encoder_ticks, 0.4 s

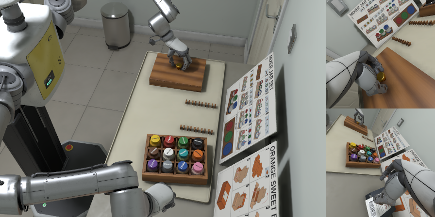R joints 74 90 -75 98 124 -53 -41, 614 -443 194, -1 0 -100, 57 82 -1, 32, tips 13 17 134, 16 84 135, 7 47 80, -11 44 72. L joints 81 84 -101 109 -119 31 -129, 578 337 67, 1 -1 -100, -98 20 -1, 40, tips 14 -23 134, 26 -79 136, 7 -79 135, -11 -43 71. Torso joints 743. Base. Camera 694 -827 1099, -11 64 -76, 99 16 0
2886,3076,1195,3165,3462,1446,1584,32,13,17,134,16,84,135,7,47,80,-11,44,72,2973,2999,896,3287,697,2401,581,40,14,-23,134,26,-79,136,7,-79,135,-11,-43,71,743,0,0,2048

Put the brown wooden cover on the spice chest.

2886,3076,1195,3165,3462,1446,1584,31,13,17,134,16,84,135,7,47,80,-11,44,72,2968,2998,899,3288,686,2400,591,37,15,-24,134,26,-77,135,7,-77,135,-11,-43,71,743,0,0,2048
